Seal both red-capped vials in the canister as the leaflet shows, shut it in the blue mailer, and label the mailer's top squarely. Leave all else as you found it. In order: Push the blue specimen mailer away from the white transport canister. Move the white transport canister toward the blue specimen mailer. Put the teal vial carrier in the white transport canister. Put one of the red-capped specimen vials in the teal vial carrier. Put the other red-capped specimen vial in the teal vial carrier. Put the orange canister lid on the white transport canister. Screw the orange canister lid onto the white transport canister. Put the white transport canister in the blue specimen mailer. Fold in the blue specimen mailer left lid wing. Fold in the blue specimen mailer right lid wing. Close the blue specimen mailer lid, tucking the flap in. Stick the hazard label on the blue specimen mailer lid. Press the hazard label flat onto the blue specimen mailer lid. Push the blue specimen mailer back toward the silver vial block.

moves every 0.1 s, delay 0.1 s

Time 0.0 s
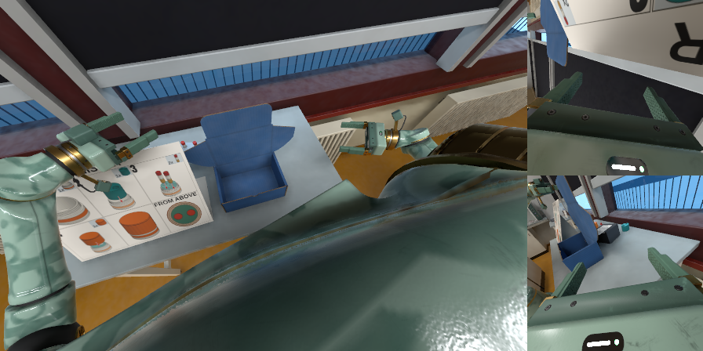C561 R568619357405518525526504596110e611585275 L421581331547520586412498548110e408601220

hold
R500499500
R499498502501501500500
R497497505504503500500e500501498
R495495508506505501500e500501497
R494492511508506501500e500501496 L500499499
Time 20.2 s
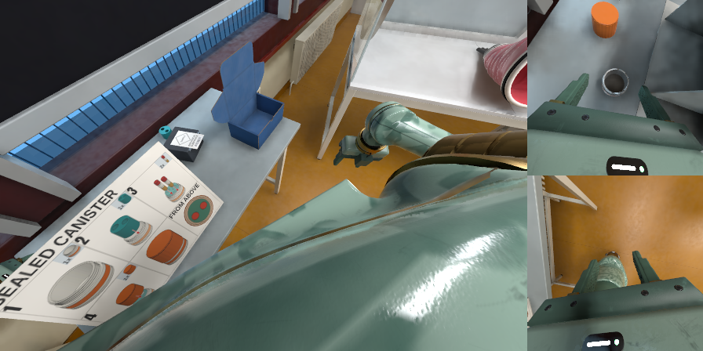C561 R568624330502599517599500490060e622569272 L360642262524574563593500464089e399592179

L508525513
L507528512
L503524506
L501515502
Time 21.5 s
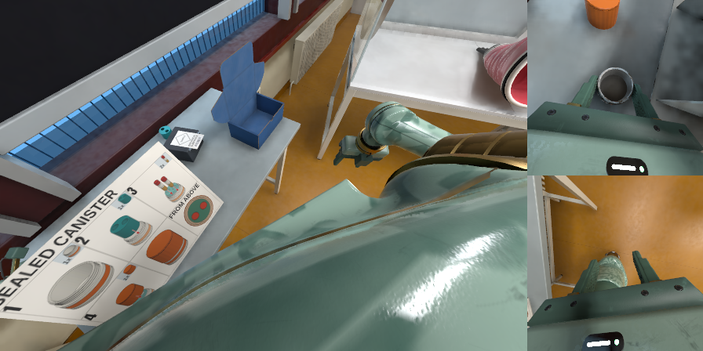C561 R568624330502599517599500490060e622569272 L363655266524574563593500464060e402597186

L501491500e501500497
L501484500
L500476498
L494464491500498500500
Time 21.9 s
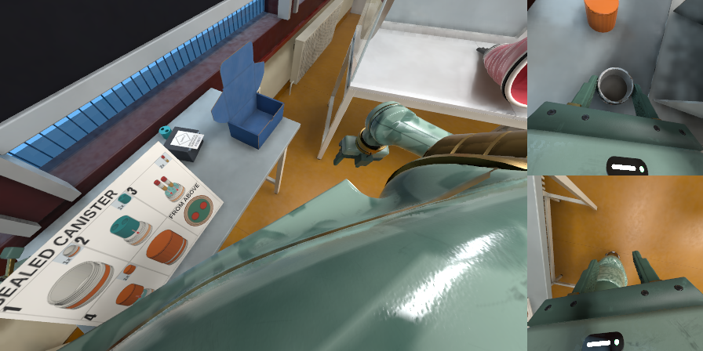C561 R568624330502599517599500490060e622569272 L363651266524574563593500464060e402596184

L488455482499496500500
L486450479499495500500
L486449479499495499500e489475475
L487449481499495499500
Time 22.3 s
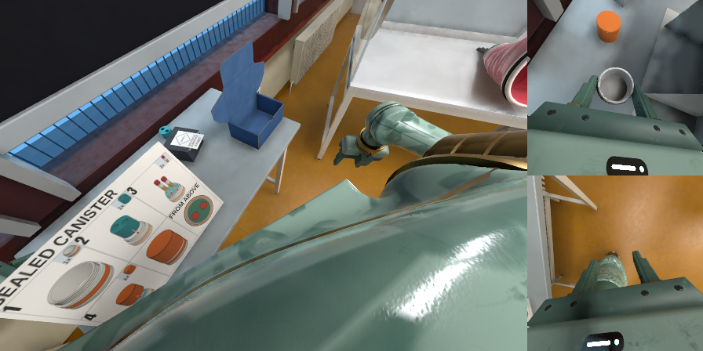C561 R568624330502599517599500490060e622569272 L359633260520575563595500470060e398588174

L490448486499495499500
L498449500499495500500
L508453516499495500500
L517463531500495500500
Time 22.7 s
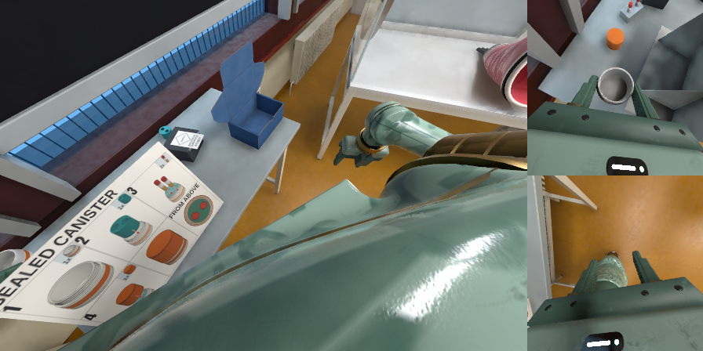C561 R568624330502599517599500490060e622569272 L355611255515576563597500477060e393577166

L522472540500495500500
L525477544500494500500e482489521
L526479545500494499500e482492527
L526480545501494500500e483496533
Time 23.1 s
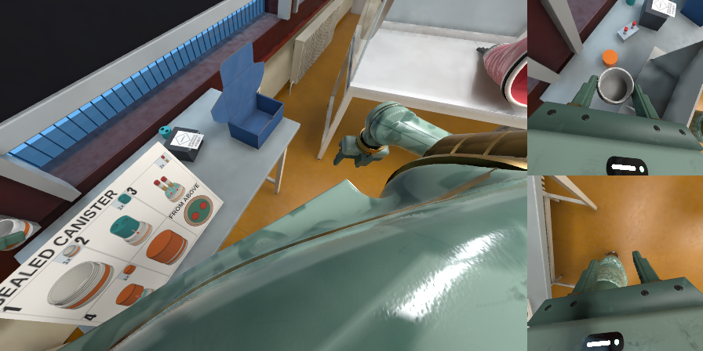C561 R568624330502599517599500490060e622569272 L363599271509577563599500486060e385569171

L525480546501495500500e486503540
L526479546501495500500e491510547
L526479546500494500500
L526479546500494500500
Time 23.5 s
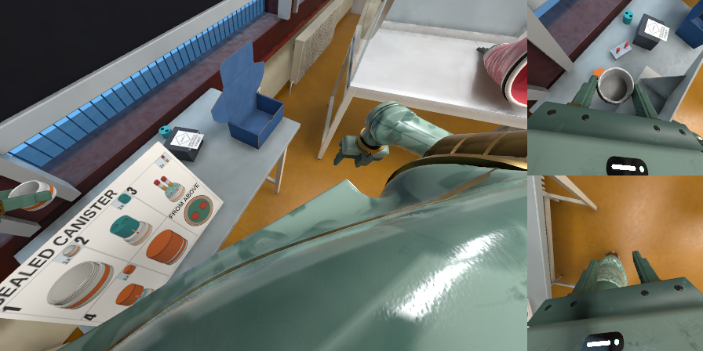C561 R568623330502599517599500490060e622569272 L374590290504578563600499494060e379570187

L527480545500495500500
L533482542501495500500
L539484536501494501500
L545488528500494501500e510503545
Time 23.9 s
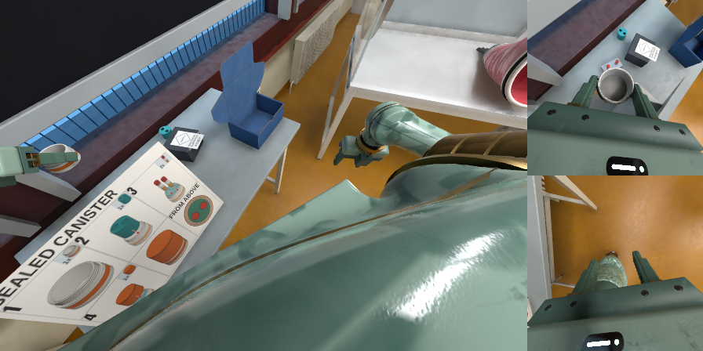C561 R568624330502599517599500490060e622569272 L386582310499578563600499502060e378572211

L550492520500495500500e513504541
L554496512501495499500
L555498506501495500500
L555500504500495500500
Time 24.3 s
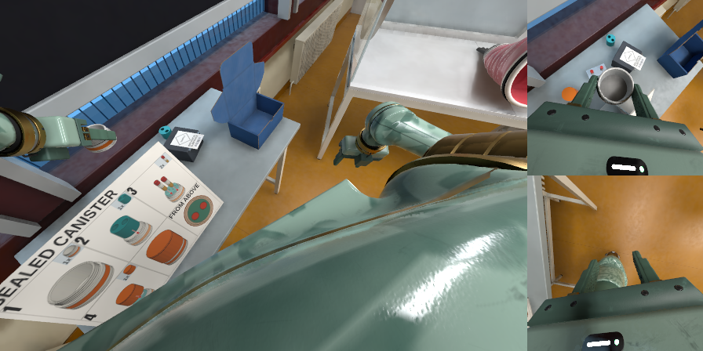C561 R568624330502599517599500490060e622569272 L407579319493578563599500511060e383573229

L555500504500495499500
L556500504500495499500
L555500504500495500500e528496541
L555500504500494500500e532495541
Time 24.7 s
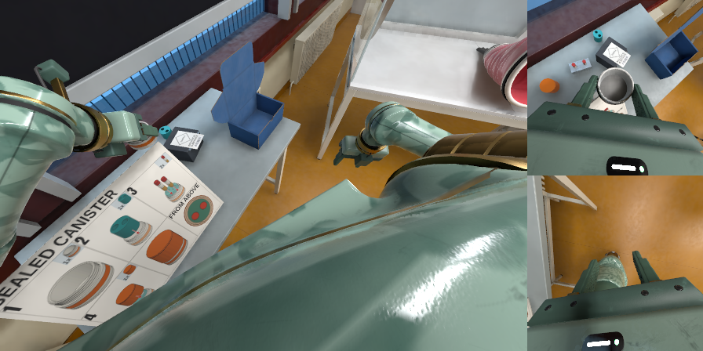C561 R568624330502599517599500490060e622569272 L431579321488577562598500518060e391572244

L555501505500494500500e535492540
L554504505500495500500e537491536
L552510506500495499500e539496530
L543523509501495499500
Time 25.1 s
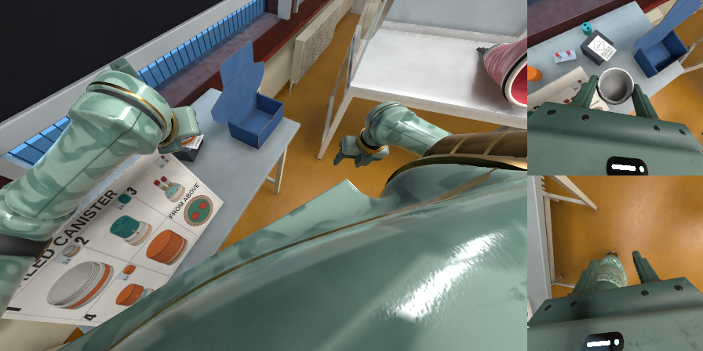C561 R568624330502599517599500490060e622569272 L454579323482577561596501526060e406569261

L531537512501495500500
L515548512501495499500
L503553512501495499500e507518491
L496555513501495499500e502514491
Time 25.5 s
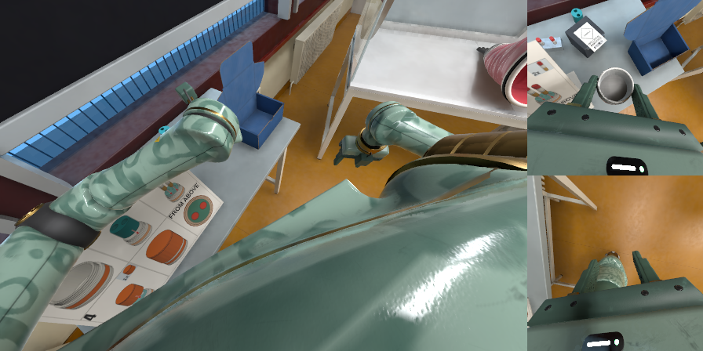C561 R568624330502599517599500490060e622569272 L468594328477577560594501535060e419575265

L494555513501495500500e502512492
L494555513502495500500e505511494
L494555512502495500500e508510496
L494555512501495499500e511510497
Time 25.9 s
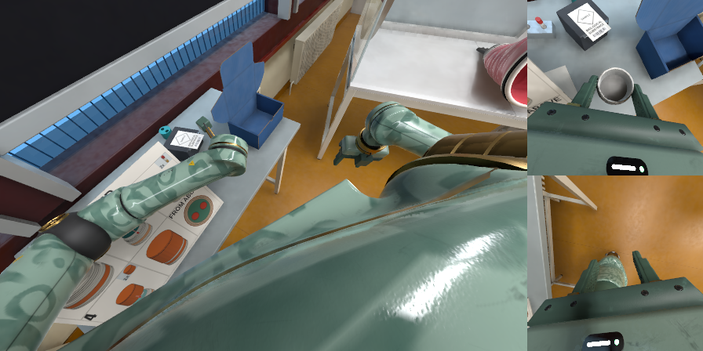C561 R568624330502599517599500490060e622569272 L467617334471576559591501542060e421580263

L494555513501496499500e515510498
L494555513501496500500e520509500
L494551512501496500500e523508501
L496532507501497499500e515505500
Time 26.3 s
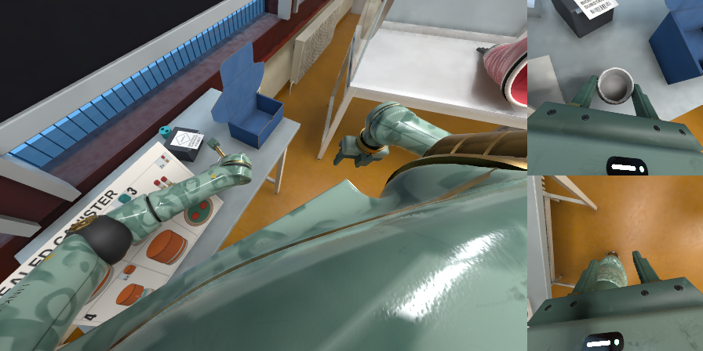C561 R568624330502599517599500490060e622569272 L465641340467575558587501549060e429584262

L498512501
hold
hold
L499500500
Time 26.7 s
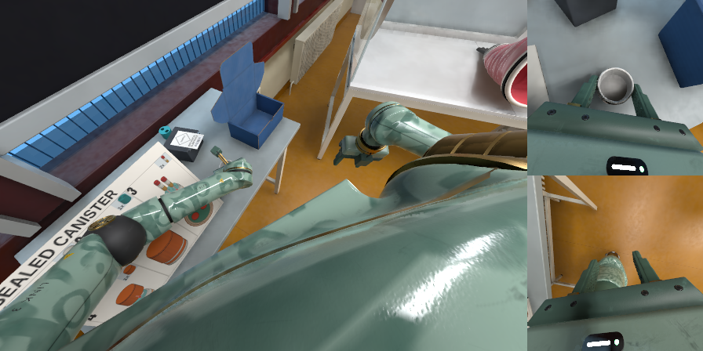C561 R568624330502599517599500490060e622569272 L464649341466574557586500552060e432585262

hold
L500503500
L500510500
L500513500
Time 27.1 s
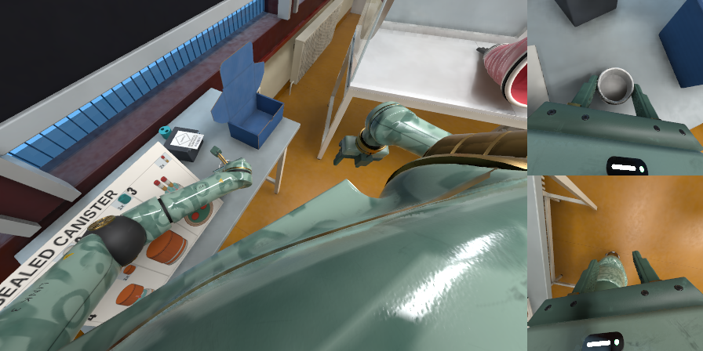C561 R568624330501599517599500490060e622569272 L464650341466574557586500552060e433585262

L500511500
L500507500
L500505500
hold
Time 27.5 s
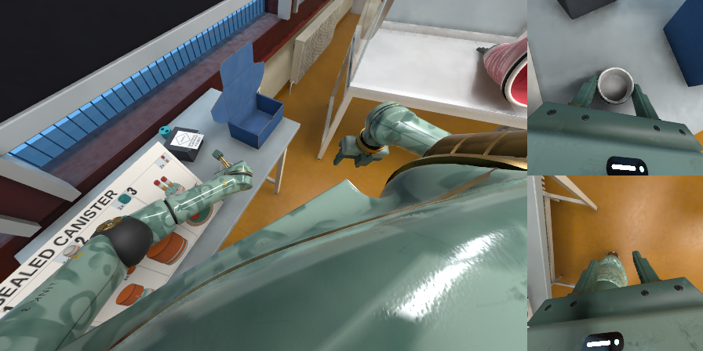C561 R568624330501599517599500490060e622569272 L464654342465574557586500552060e435586262

hold
L499505499500500499516
hold
L499504500
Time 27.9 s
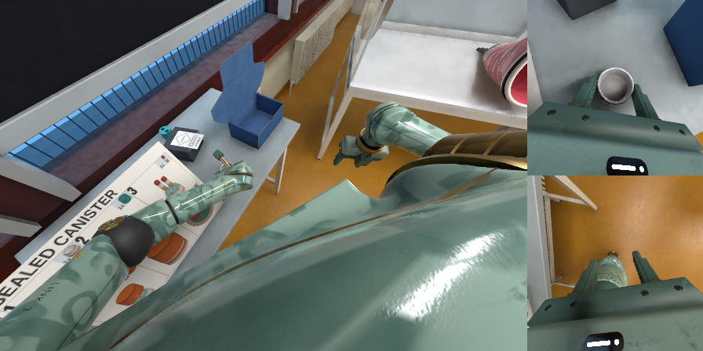C561 R568624330501599517599500490060e622569272 L464654342465574557586501552064e436587262

hold
L501498499
L502492497
L503485494
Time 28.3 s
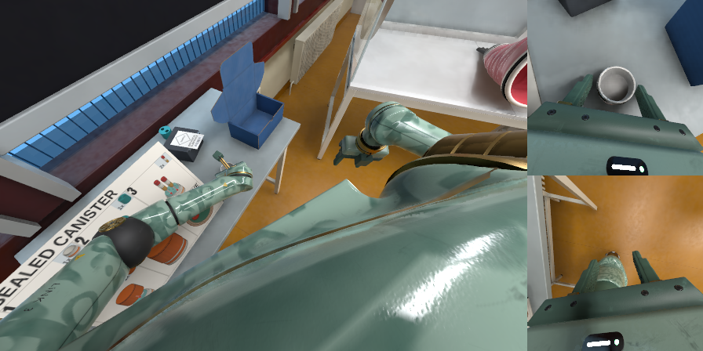C561 R568624330501599517599500490060e622569272 L464655342465574558586500552076e436587262

L505476490e488498499
L506470489e487497499
L504460494e488495502
L499452500e488491504
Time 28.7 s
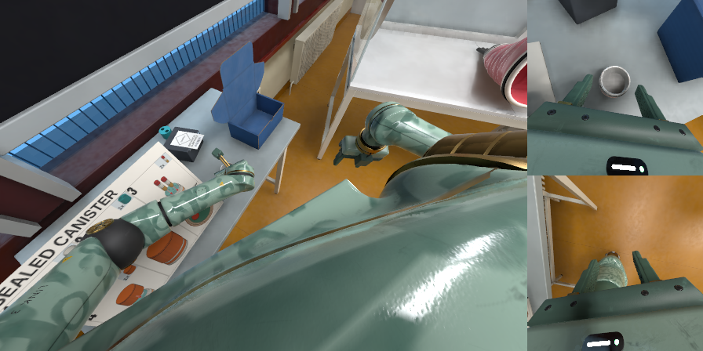C561 R568624330501599517599500490060e622569272 L466646338466574558586500551076e431586261

L497447504e490489506
L496447504e493488507
L496447504e495488508
L497447504e498488509
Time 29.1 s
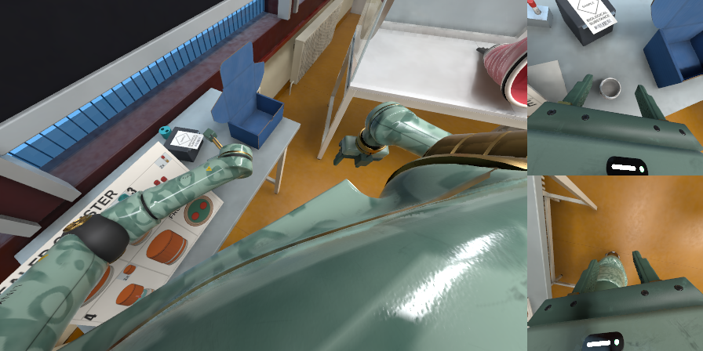C561 R568624330501599517599500490060e622569272 L465625339466574558586500551076e426582263

L497447504e501488510
L497447504e503486510
L497447504e505485511
L497447504e506484512
